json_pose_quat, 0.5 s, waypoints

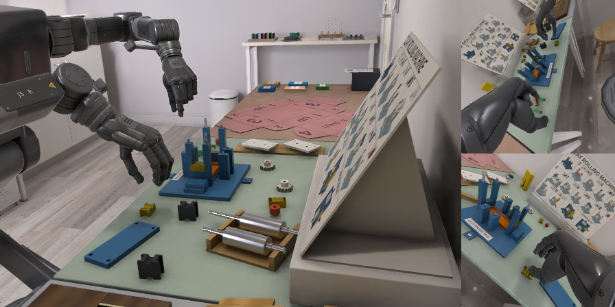R 458 -88 75, 8 8 -99, 97 21 9, 27, tips 15 26 124, 21 68 126, 4 68 125, -12 69 122, -28 71 109. L 378 250 118, 1 0 -100, -65 76 -1, 27, tips 15 -18 124, 15 -76 125, 7 -44 74, -10 -40 66, -21 -39 59. Base. Camera 844 -795 402, -28 90 -34, 96 28 -5
{"right": {"position": [0.458, -0.088, 0.075], "rotation": [0.004, 0.625, 0.778, 0.056], "gripper": 0.027, "thumb": [0.015, 0.026, 0.124], "index": [0.021, 0.068, 0.126], "middle": [0.004, 0.068, 0.125], "ring": [-0.012, 0.069, 0.122], "little": [-0.028, 0.071, 0.109]}, "left": {"position": [0.378, 0.250, 0.118], "rotation": [0.002, -0.345, 0.939, -0.002], "gripper": 0.027, "thumb": [0.015, -0.018, 0.124], "index": [0.015, -0.076, 0.125], "middle": [0.007, -0.044, 0.074], "ring": [-0.010, -0.040, 0.066], "little": [-0.021, -0.039, 0.059]}, "base": [0.000, 0.000, 0.000]}

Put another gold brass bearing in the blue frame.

{"right": {"position": [0.451, -0.100, 0.054], "rotation": [-0.009, 0.682, 0.729, 0.056], "thumb": [0.014, 0.026, 0.124], "index": [0.021, 0.067, 0.126]}, "left": {"gripper": 0.026, "ring": [-0.010, -0.041, 0.066]}}
